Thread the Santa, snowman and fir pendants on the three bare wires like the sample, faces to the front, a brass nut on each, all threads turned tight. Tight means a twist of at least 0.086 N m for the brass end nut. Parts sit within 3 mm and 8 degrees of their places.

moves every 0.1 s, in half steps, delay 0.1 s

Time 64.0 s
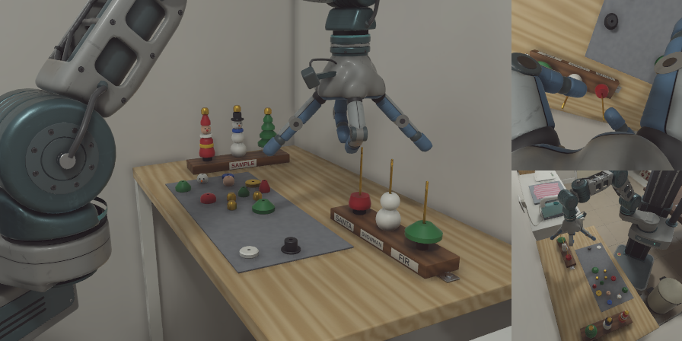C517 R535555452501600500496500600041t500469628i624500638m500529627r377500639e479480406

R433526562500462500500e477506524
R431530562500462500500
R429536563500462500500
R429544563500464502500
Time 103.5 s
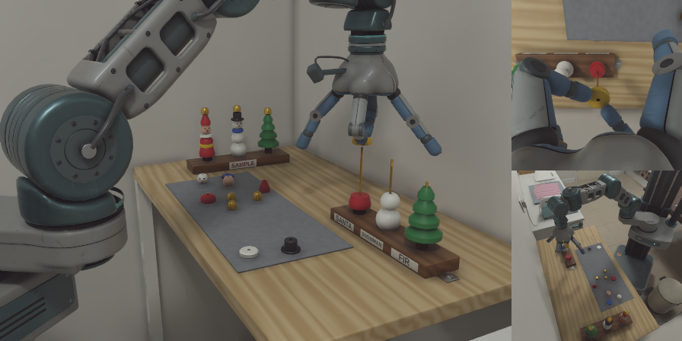C517 R546555463500600500536500593024t500478627i606500651m500522627r385500646e489488419

R500512500
R498514500
R500516500
R500518500
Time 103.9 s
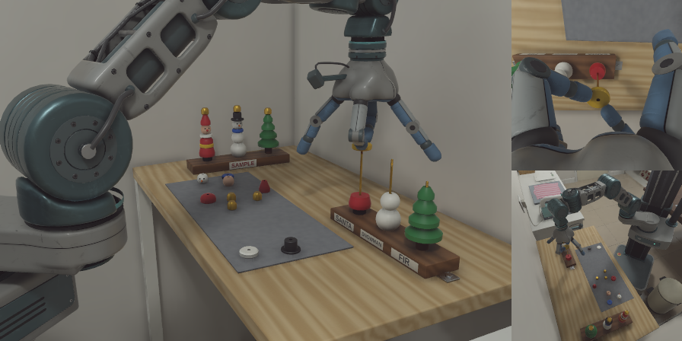C517 R546558463500600500536500593024t500478627i606500651m500522627r385500646e489489419

R500526500
R500534500
R500546500
R500556500
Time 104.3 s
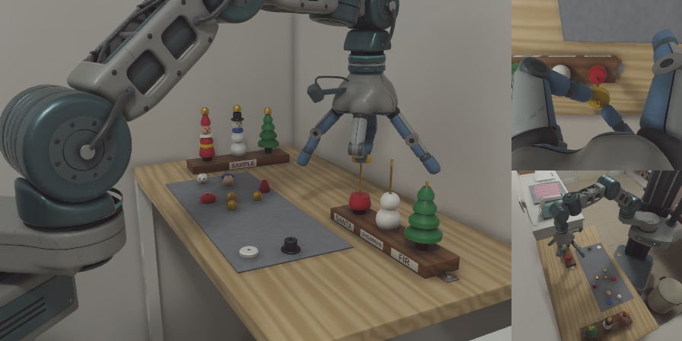C517 R546564463500600500536500593024t500478627i606500651m500522627r385500646e489490419

R500554500
R500548500
R500536500
R500526500t500501500m500498499
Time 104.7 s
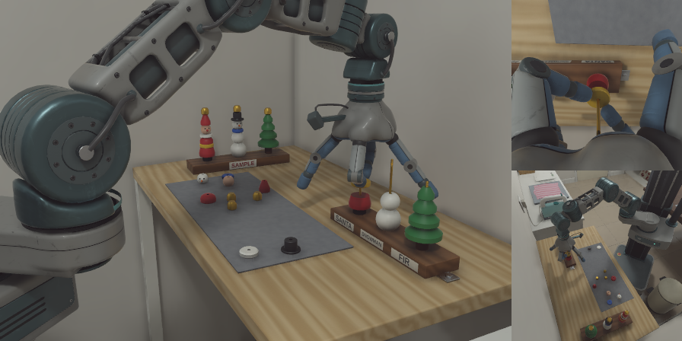C517 R546575463500600500536500593024t500478627i606500651m500522627r385500646e491493419

R500512500m500499500e503514497
Rt500499500m500501500e501508496
Rt500497500m500504500
hold
